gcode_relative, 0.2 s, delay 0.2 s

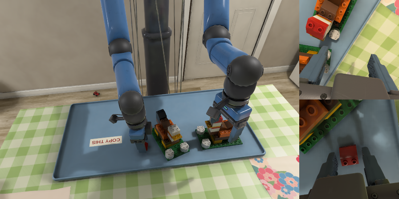R 550 -140 32, 2 10 -99, 98 -19 0, 46. L 613 123 165, 1 0 -100, 94 33 1, 74. Base. Camera 975 -134 674, -72 5 -69, 10 99 -4

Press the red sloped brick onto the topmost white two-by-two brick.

T1 G91 G1 X0.1 Y0.1 Z-0.5 A0.0 B-0.1 C0.1 S6.5
